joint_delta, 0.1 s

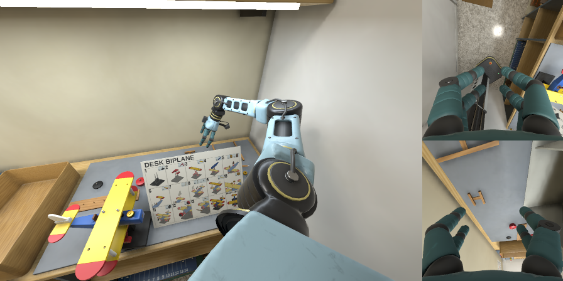R joints 102 91 -116 69 -65 64 30, 432 -602 216, 34 20 -92, -51 86 0, 89, tips 19 -52 131, 19 53 132, -19 53 132, -19 -52 131. L joints 113 84 -86 119 -74 112 1, 358 356 416, 0 0 -100, 80 -60 0, 26, tips 19 21 131, 19 -21 131, -19 -21 131, -19 21 131. Torso joints 857. Base. Head -60 40. Camera 93 -74 717, 38 -67 -64, -87 -49 0

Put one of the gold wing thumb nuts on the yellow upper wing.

R499499499498501500499501t500499500i500501500m500501500r500499500 L500499500500500500501501t500501500i500500500m500500500r500500500 B532531429
